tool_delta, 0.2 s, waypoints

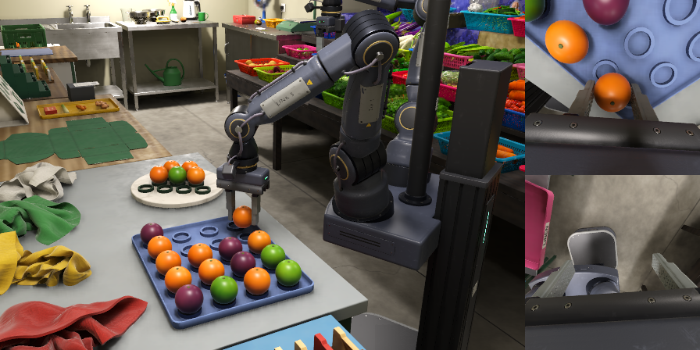R 221 256 1728, 0 100 0, 58 0 81, 110. L -42 529 1068, 0 100 0, -92 0 38, 48. Base. Camera 586, 0 37 93, 100 0 0

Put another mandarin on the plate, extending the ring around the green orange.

R500500500 L478537484500500491496 B500500500
